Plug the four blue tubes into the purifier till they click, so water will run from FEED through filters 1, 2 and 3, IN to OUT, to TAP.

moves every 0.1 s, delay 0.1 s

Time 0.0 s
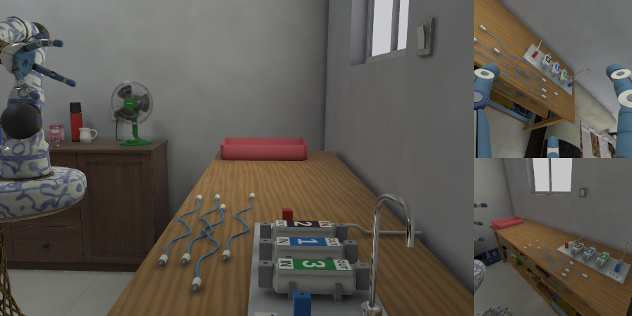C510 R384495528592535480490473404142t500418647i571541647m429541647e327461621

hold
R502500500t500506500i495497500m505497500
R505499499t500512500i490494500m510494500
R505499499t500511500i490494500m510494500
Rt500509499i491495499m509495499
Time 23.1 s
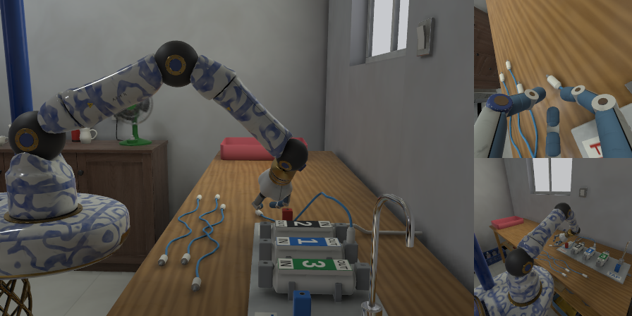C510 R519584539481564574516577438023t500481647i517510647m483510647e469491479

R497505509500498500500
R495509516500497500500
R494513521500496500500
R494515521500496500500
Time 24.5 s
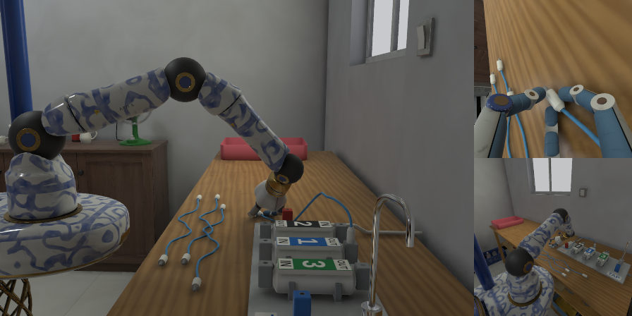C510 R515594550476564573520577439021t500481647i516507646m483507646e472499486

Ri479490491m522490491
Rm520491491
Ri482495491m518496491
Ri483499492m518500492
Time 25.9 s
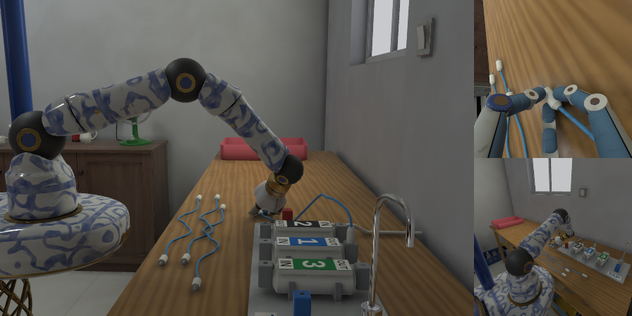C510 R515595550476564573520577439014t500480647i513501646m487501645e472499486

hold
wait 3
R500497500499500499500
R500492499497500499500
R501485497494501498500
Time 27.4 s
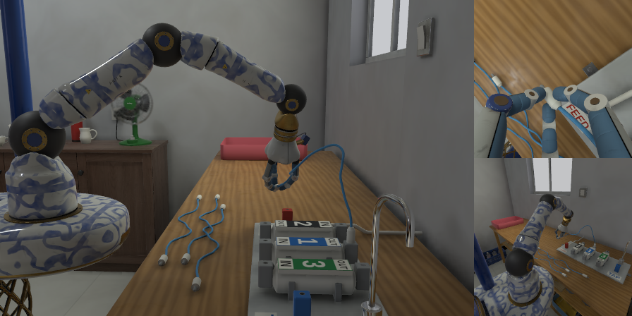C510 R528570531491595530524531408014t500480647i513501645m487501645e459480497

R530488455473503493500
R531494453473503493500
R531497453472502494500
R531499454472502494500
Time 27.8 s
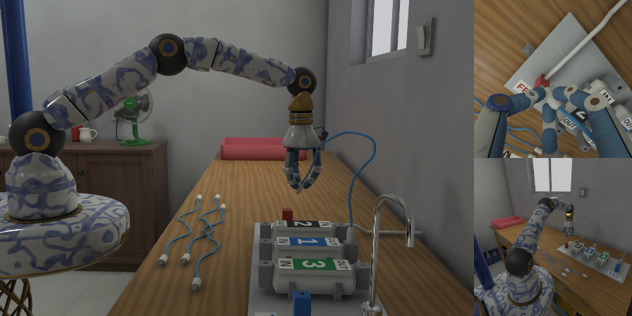C510 R543565509503599488521488403014t500480647i513501645m487501645e462488503

R530500455473503493500
R527503459474503493500
R523506465475502494500
R518507475479502495500
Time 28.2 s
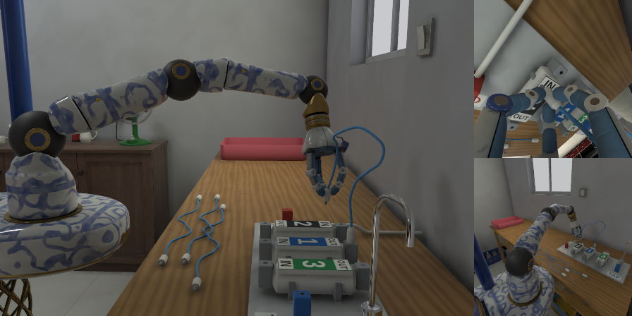C510 R554565493510590457515456412014t500480647i513501645m487501645e467499505

R512508482484501496500
R507507489489501497500
R503505495493500498500
R501503499
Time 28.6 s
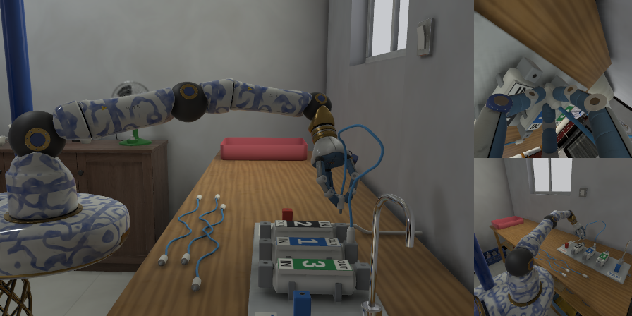C510 R559568486514579440511438422014t500480647i513501645m487501645e471512506

R500501500
hold
hold
hold
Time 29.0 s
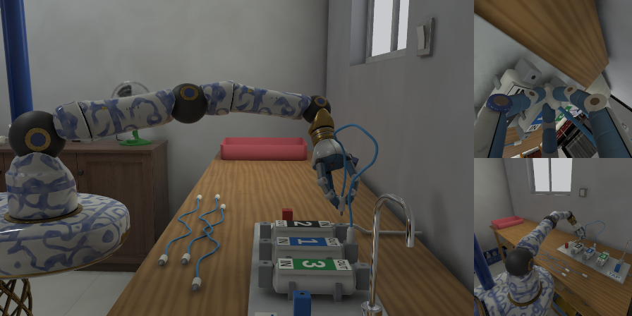C510 R559569486515577438511437423014t500480647i513501645m487501645e470513506

R502503503499500500500
R503507505498500501500
R502508504
R500505502499500501500e509536480
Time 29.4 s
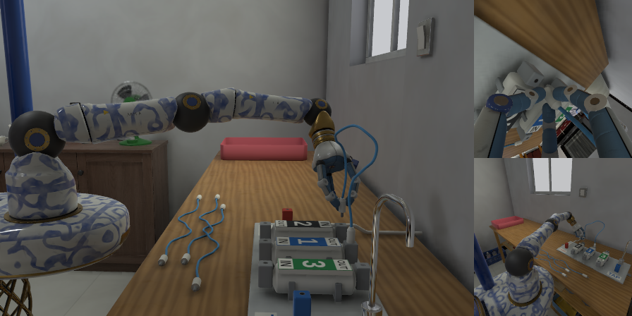C510 R560571487514576437512436424014t500480647i513501645m487501645e472518505

R498502501e508531481
R499502498500501500500e504516490
Re500502499
hold
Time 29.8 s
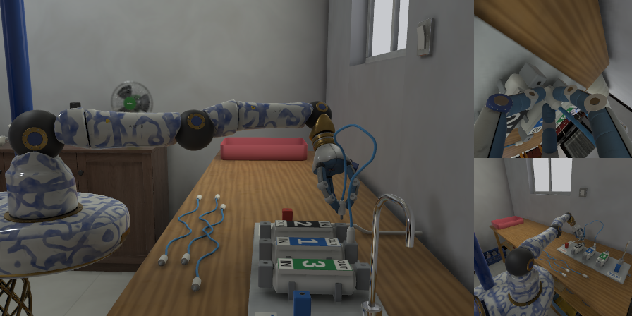C510 R559572488513576437512435425014t500480647i513501645m487501645e475528499

hold
R500502500e498490507
R500504500e497482513
R499504501e496485510
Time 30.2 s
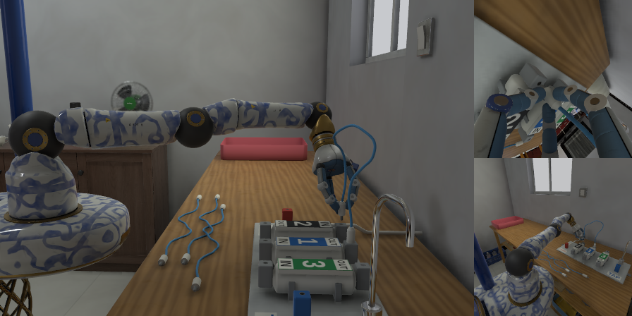C510 R559573488513576437512435425014t500480647i513501645m487501645e474525502

R500503500e498494506
R500502500
hold
hold
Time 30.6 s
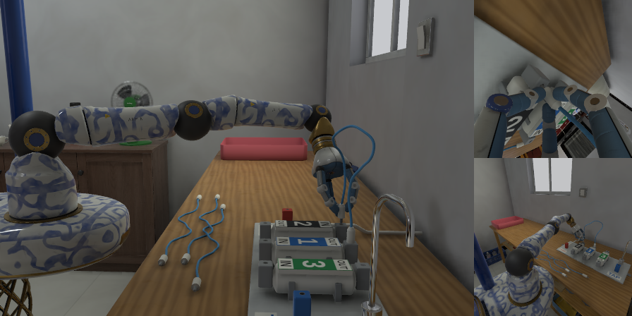C510 R559574488513576437511435425014t500480647i513501645m487501645e473523503

hold
R500502500
R500504500
R500505500
R500505500
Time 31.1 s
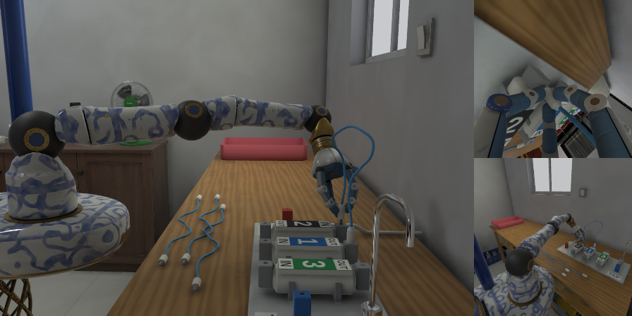C510 R559574488513576437511435425014t500480647i513501645m487501645e473523504

hold
hold
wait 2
R501501499
R501499499e503509492
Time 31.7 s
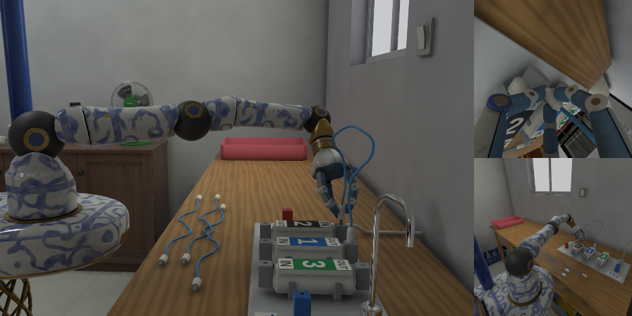C510 R559575488514576436511435425014t500480647i513502645m487502645e473523504

R500497498499500501500e502511491
R499497498498500500500e502509494
R498499499e500502499
R499504499e500498503
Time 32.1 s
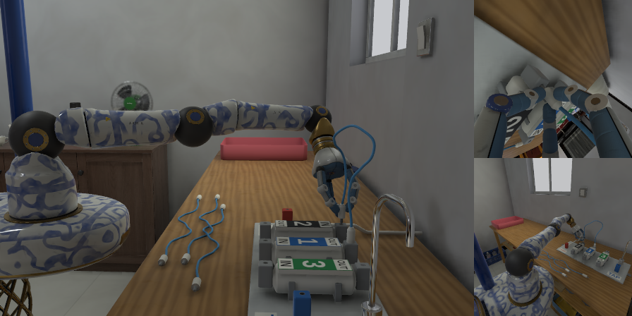C510 R559574487513575436512434426014t500480647i513502645m487502645e474527501

R499506499500500500500e501503500
R499506500e501509496
R499504500500500500500e501508496
hold
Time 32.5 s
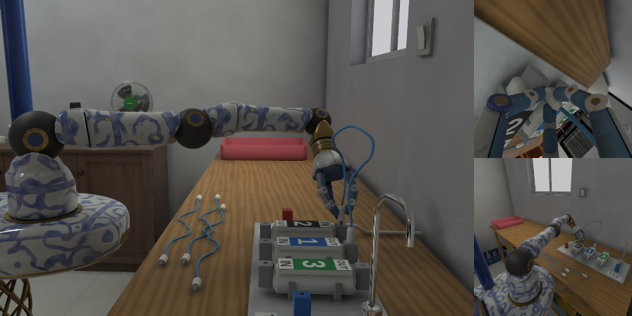C510 R559575487513575435511434426014t500480647i513502645m487502645e474528501

hold
hold
hold
hold
R500504500
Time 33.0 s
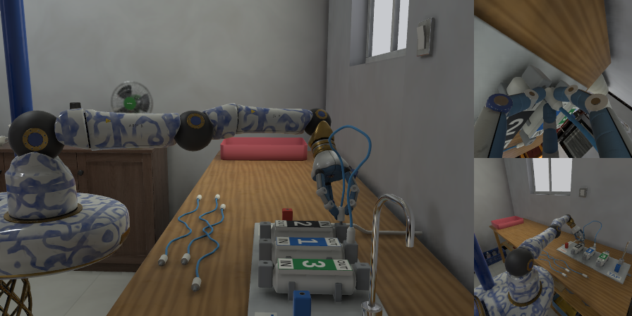C510 R559575487513575435511434426014t500480647i513502645m487502645e474529500

R500505500e498496504
R500506500e498494506
R500506500e499497504
hold
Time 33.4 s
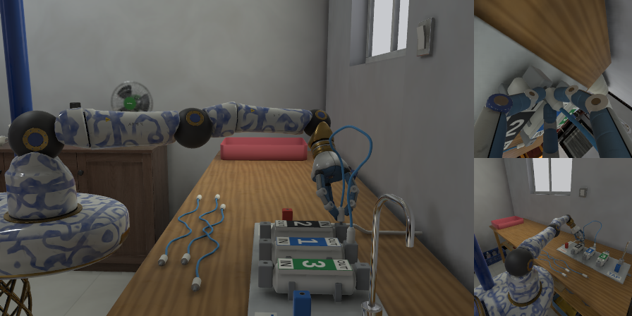C510 R559576487513575435511434426014t500480647i513503646m487502646e474527502

hold
hold
hold
R500503499i489497495m511498495
R501502499502500501500i499500500m501500500
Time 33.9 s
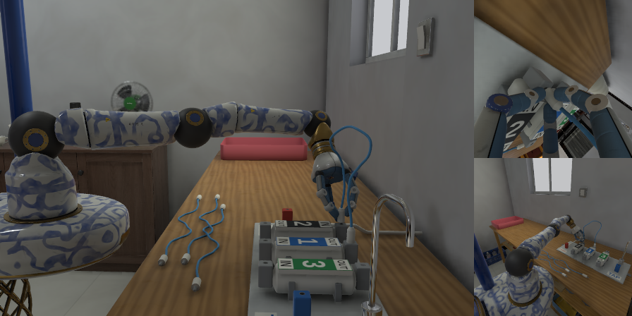C510 R559576487513575435511434426015t500480647i513503646m487502646e474527502

R502500498507499500500t500499500i501500500m499500500e496474509
R501498497513499500500t500498500i501501500m499501500
R499493498519498499500t500497500i501502500m499501500
R499493497522497499500t500496500i502502500m499502500
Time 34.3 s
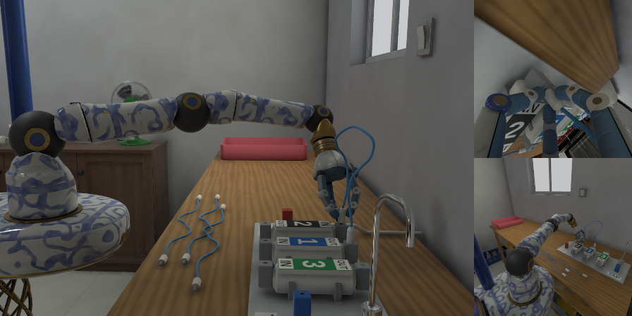C510 R559576487513582445512443418019t500479647i515503646m485503646e472518504

R499493497524497499500t500499500m499502499
R499494497523498499500t500501500
R500494497523498499500i501501500m499501500
R500494497523498499500i502504500m497504501
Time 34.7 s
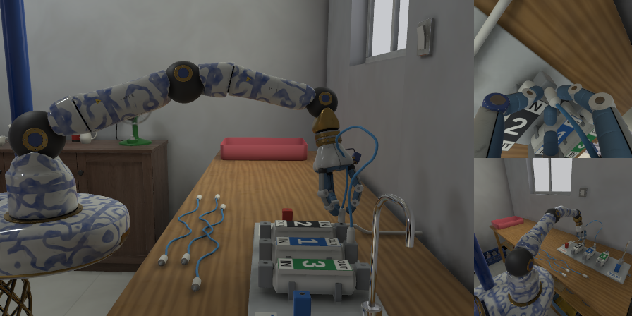C510 R559574487515596475514473405022t500478647i517505646m484505645e469500499

R500494497519498499500i502505500m498504501
R500496497514498499500m498504501
R499498499508499499500
R500499499i500502501
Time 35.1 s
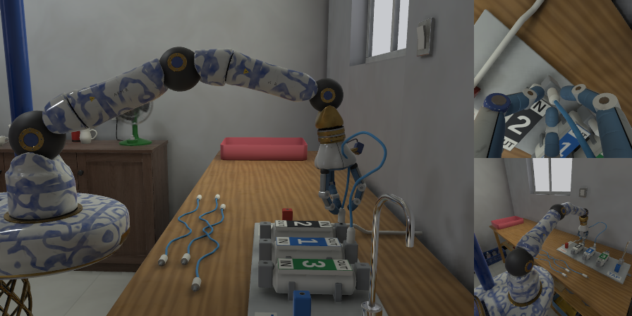C510 R559572486517599500517497401026t500478647i519509646m482509646e469493488

R500499500501500500500m500501500
Rm500501500
Rt500503500i497499500m503499500
R499500498t500509500i495497500m505498500
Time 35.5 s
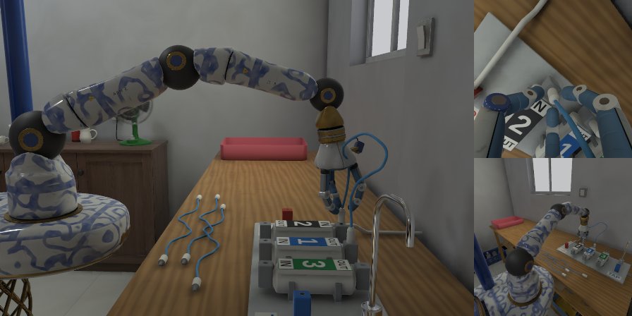C510 R559571486517599501517498401027t500478647i519511647m482510647e469493487

R498501496t500506500i495497500
Rt500506500i495497500m505498500
Rt500504500i495497500m505497500
Rt500502499i498499499m501499499
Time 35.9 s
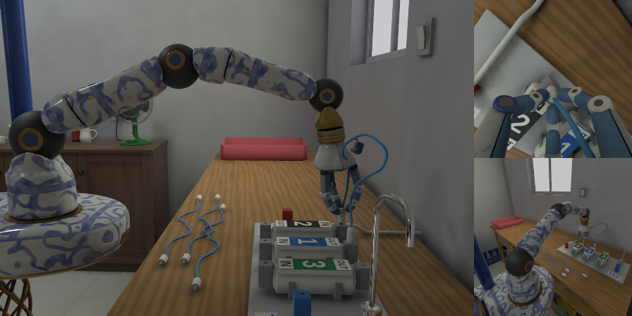C510 R559572485517599501517498401013t500486647i513508647m487508647e468492487

R500500501t500506497i492495496m507496496
R500501501
R499503502t500506498i493495496m506496497
R499506501
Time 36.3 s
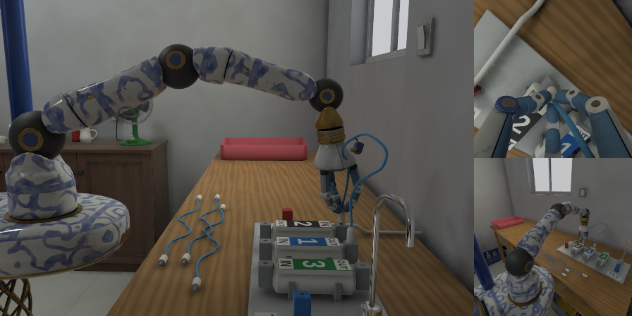C510 R559572486517599501517498401007t500489646i510506646m490506645e468492487

R500509500m505497498
R500512500
R500514500
R500515500
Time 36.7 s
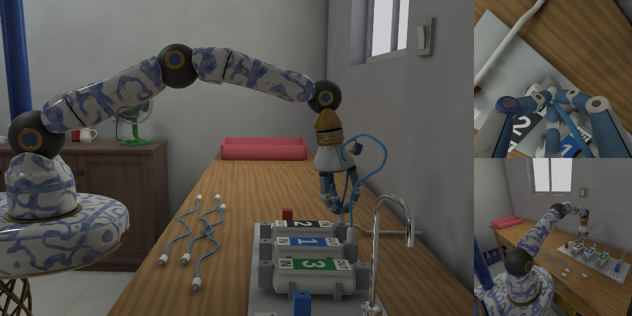C510 R558573486518598501517498401006t500489646i511506646m491506645e468492487

R501516500
R501514500
hold
hold
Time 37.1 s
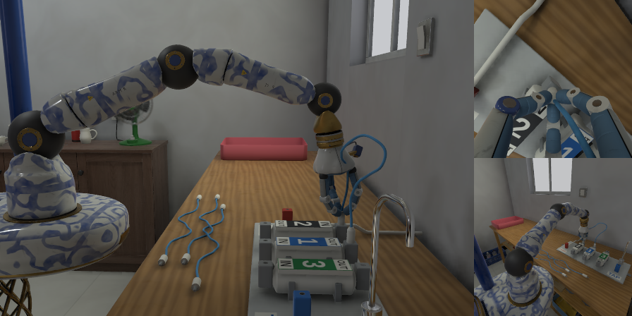C510 R559574486518598501517498401006t500490646i511507646m491506645e469493487

R500507500t500503499i494496498m503497499
R500502500500500501500t500498500i499499499m499500500
R500501500t500492500i504502500m494503501
R499500500t500491501i506503501m492504502
R499498502t500492501i506503501m492504502
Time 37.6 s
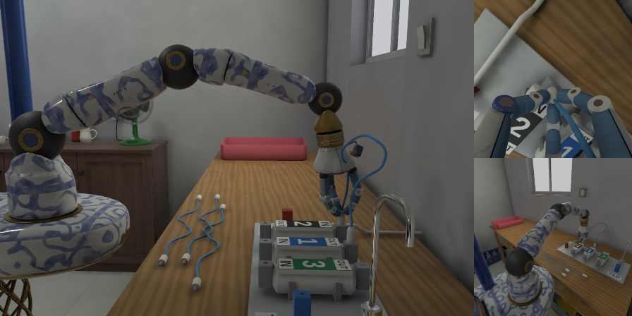C510 R559574486517598501517498401013t500485646i513508646m488507645e468492487

R499495504t500497501m496502501
R499493508t500499500i501501500
R498490513501500500500
R496489520
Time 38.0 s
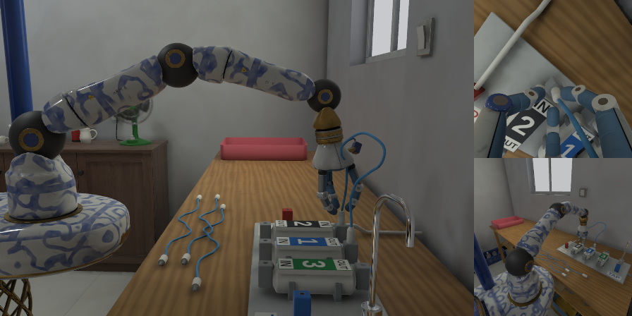C510 R558571488517598501517498401024t500480647i517510647m483510647e468491488

R494488526502500500500
R488490533504500501500
R482491537507501501500
R474494541509501502500
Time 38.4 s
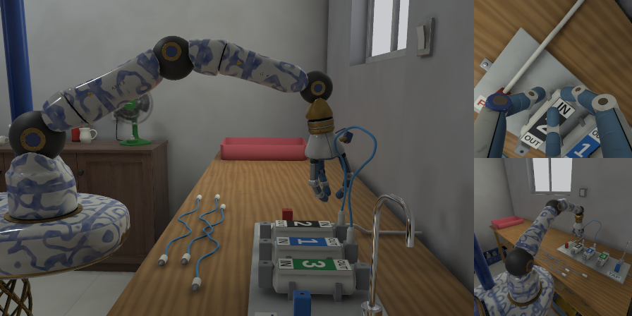C510 R553567502516598507516504401024t500480647i517510647m483510647e463485493

R468496543511501502500
R464498544513501503500
R461499544514501504500
R460500544515501504500
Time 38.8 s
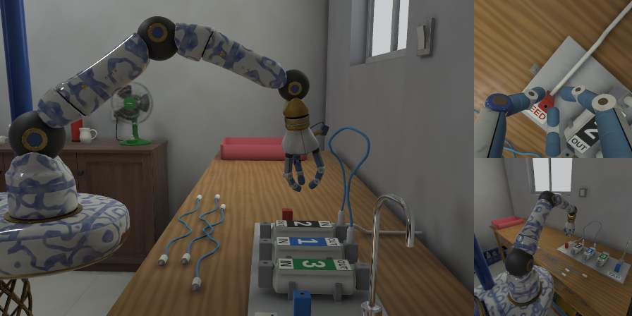C510 R540565519514597521514519403024t500480647i517510647m483510647e457476495

R460500544515501503500
R460501545515501503500
R459503545515501504500
R460506545515501504500
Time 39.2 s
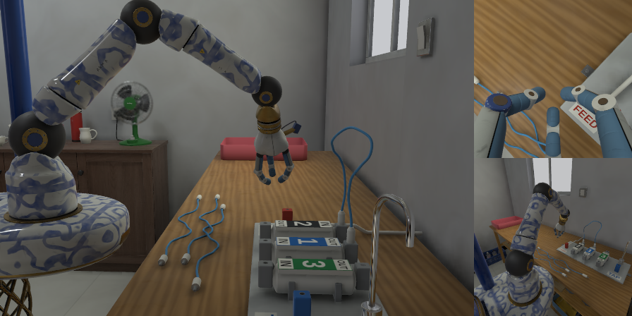C510 R522565538510591541510540409024t500480647i517510647m483510647e448467494

R460508545516501504500
R459512546516501504500e498497497
R459514547517501503500e503501496
R460517546517501503500
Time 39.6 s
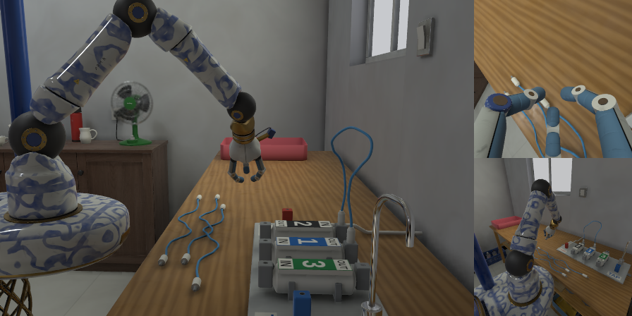C510 R504569557506580559506559419024t500480647i517510647m483510647e445464493

R461518545516501503500
R465519541515501503500
R470520535514501503500
R478520526513501502500
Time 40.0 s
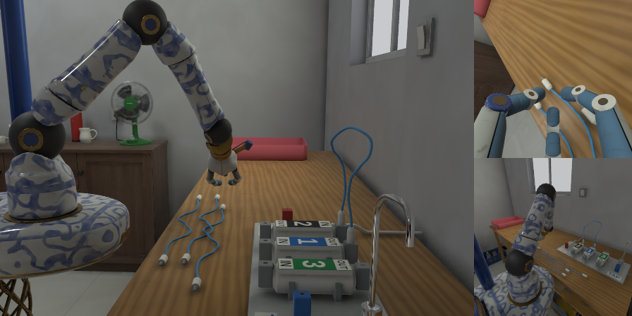C510 R487577575503567574501574433024t500480647i517510647m483510647e450468491

R486517517510501502500
R493513510506501501500
R498509504503501500500
R500506500502500500500
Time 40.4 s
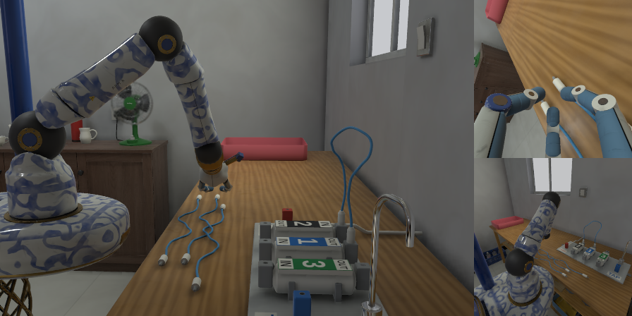C510 R481583582502558581498581442024t500480647i517510647m483510647e459477490

R500502499
hold
hold
R500502504500501500500
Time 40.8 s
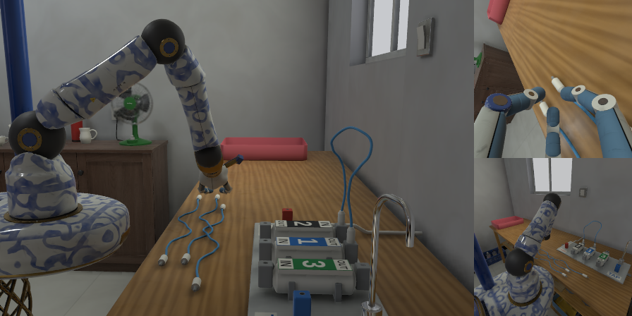C510 R481584581502557582498582443024t500480647i517510647m483510647e460479490

R500505509
R499510516500502500500
R498513521500503499500
R499514520500503499500
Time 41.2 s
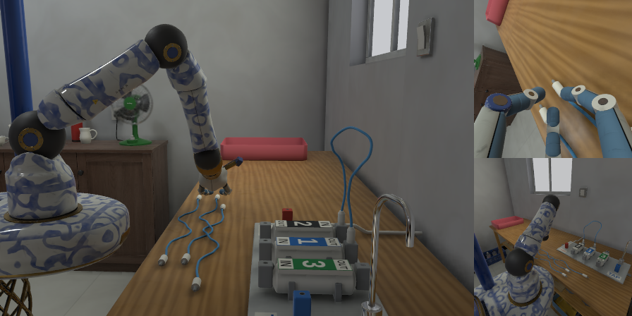C510 R480587586504557582497582443024t500480647i517510647m483510647e461481493

R499514516
R500513510500501500500
R500512505
R501508501
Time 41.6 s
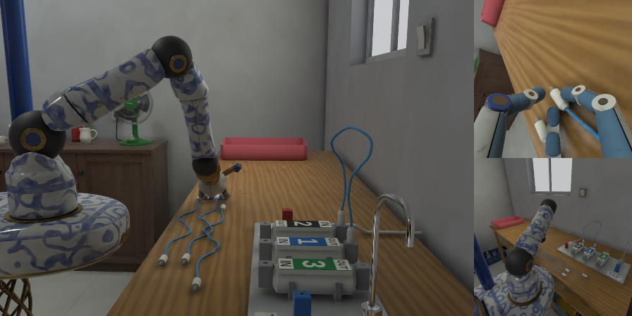C510 R480593592506557582496582443024t500480647i517510647m483510647e462486500

R500505500
hold
R500503501
Ri500503501m500504501
Ri501504501m500505501
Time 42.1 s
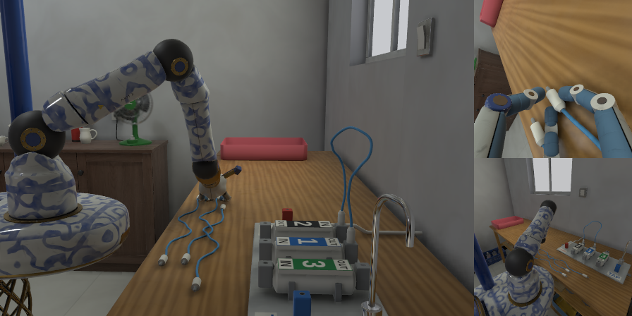C510 R480595592506557582496582443021t500480647i517507646m483506646e463488500

Ri490497501m510498501
Ri478491491m522491491
Ri480491491m520492491
R500500500i482496490m518496491
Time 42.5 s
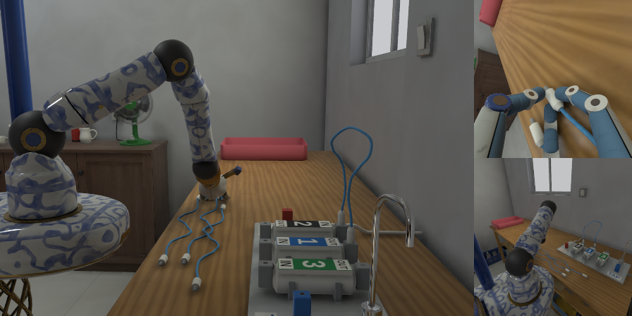C510 R480596592506557582496582443015t500480647i513503647m487502646e463488501

Ri482499491m517499492
Ri482500492m517500493
hold
hold
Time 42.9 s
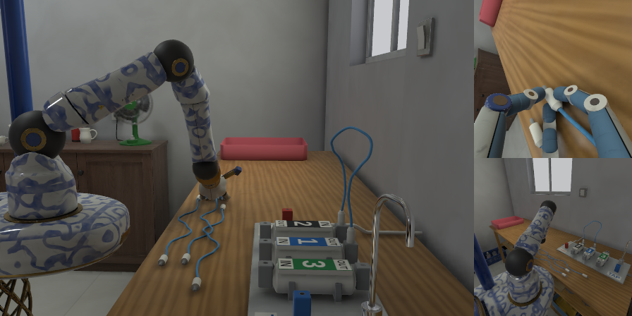C510 R480595592506557582496582443015t500480646i513502646m487502646e463488501

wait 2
Ri480495488m519496489
Rm520496488
Ri479495488
Ri480497489m520498490
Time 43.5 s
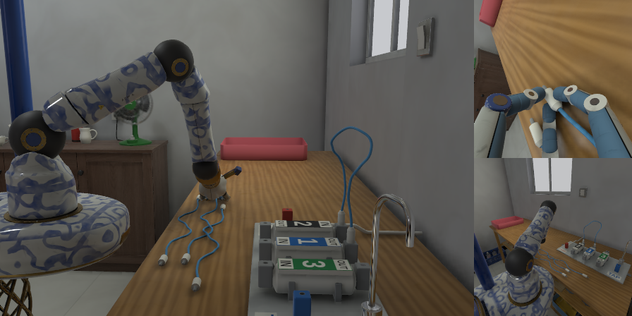C510 R480595592506557582496582443015t500480646i513501646m487501646e463488501

hold
hold
hold
hold
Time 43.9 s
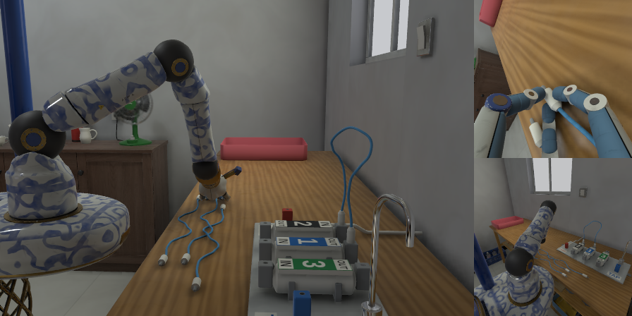C510 R480595592506557582496582443015t500480646i513501645m487501645e463488501

hold
R500497500499500500500
R500492500497500500500
R501486498494500500500
R502481495491499500500
R504476490488498500500e488477485
